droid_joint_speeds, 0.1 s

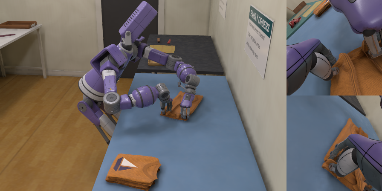R joints 74 59 -45 113 96 -73 -48, 429 -165 816, 1 1 -100, 1 100 1, 3, tips 18 41 122, 27 58 124, 4 60 124, -12 58 122. L joints 109 0 -84 57 99 -57 -41, 552 -166 817, 0 -1 -100, 0 100 -1, 1, tips 17 -43 122, 20 -59 125, 5 -58 124, -13 -56 122. Torso joints 335. Base. Camera 913 -1797 1720, -32 85 -42, 93 36 0

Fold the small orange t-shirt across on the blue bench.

[0.01, -0.03, -0.01, 0.00, -0.02, -0.01, 0.03, 1.00, 0.000, 0.000, 0.000, 0.000, 0.000, 0.000, 0.000, 0.000, 0.000, -0.001, -0.013, 0.002, 0.00, 0.03, 0.00, 0.03, 0.00, -0.01, 0.01, 1.00, 0.000, 0.000, 0.000, 0.000, 0.000, 0.000, 0.000, 0.000, 0.000, 0.000, 0.000, 0.000, 0.000, 0.000, 0.000, 0.00]
